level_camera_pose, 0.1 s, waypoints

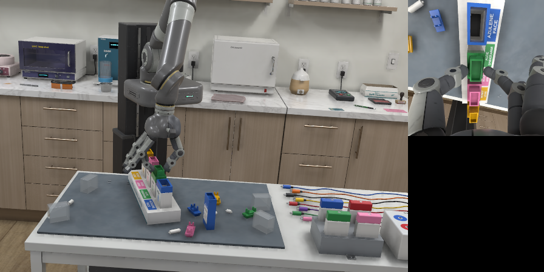R -108 551 1398, -5 100 -2, -95 -6 -31, 29, tips 0 -27 175, 30 109 170, 0 25 178, -30 101 174. Base. Camera 697, 2 30 95, 100 -6 0
R473638599495600498405494469029t500500500i500500500m500500500r500500500 B500500500

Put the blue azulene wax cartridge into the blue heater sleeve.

R476629597493600498405493468040t500495501i500509493m500505501r500522485 B500500499
